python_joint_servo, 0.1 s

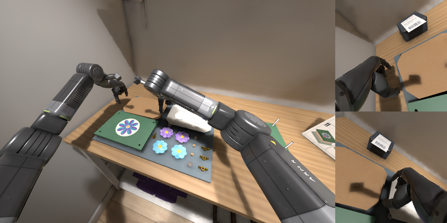R joints 94 3 -69 72 37 -101 84, 642 16 66, 4 6 -100, 90 -44 1, 40, tips 15 10 124, 15 86 125, 6 44 74, -10 40 66, -21 40 59. L joints 86 30 -45 59 58 -75 6, 726 263 66, -1 -7 -100, -98 20 -1, 43, tips 15 -9 124, 15 -90 126, 6 -44 74, -10 -41 66, -21 -39 60. Torso joints 165. Base. Head 0 30. Camera 183 2 432, 76 0 -65, 0 -100 0
right.servo_j([1.632, 0.048, -1.210, 1.248, 0.650, -1.758, 1.458])
right.gripper.move(0.040)
right.move_thumb(0.015, 0.010, 0.124)
right.move_index(0.015, 0.086, 0.125)
right.move_middle(0.006, 0.044, 0.074)
right.move_ring(-0.010, 0.040, 0.066)
right.move_little(-0.021, 0.040, 0.059)
left.servo_j([1.505, 0.528, -0.794, 1.023, 1.012, -1.307, 0.107])
left.gripper.move(0.043)
left.move_thumb(0.015, -0.009, 0.124)
left.move_index(0.015, -0.090, 0.126)
left.move_middle(0.006, -0.044, 0.074)
left.move_ring(-0.010, -0.041, 0.066)
left.move_little(-0.021, -0.039, 0.060)
torso.move(0.165)
base.move(0.000, 0.000, 0.000)
head.move(0.001, 0.517)

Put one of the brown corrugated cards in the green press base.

right.servo_j([1.632, 0.048, -1.210, 1.247, 0.650, -1.757, 1.457])
right.gripper.move(0.037)
right.move_thumb(0.015, 0.011, 0.124)
right.move_index(0.015, 0.082, 0.125)
right.move_middle(0.006, 0.044, 0.073)
right.move_ring(-0.011, 0.040, 0.066)
right.move_little(-0.021, 0.039, 0.060)
left.servo_j([1.506, 0.528, -0.794, 1.022, 1.013, -1.307, 0.105])
left.gripper.move(0.038)
left.move_thumb(0.015, -0.014, 0.124)
left.move_index(0.015, -0.089, 0.126)
left.move_middle(0.006, -0.044, 0.073)
left.move_ring(-0.009, -0.041, 0.065)
left.move_little(-0.021, -0.039, 0.059)
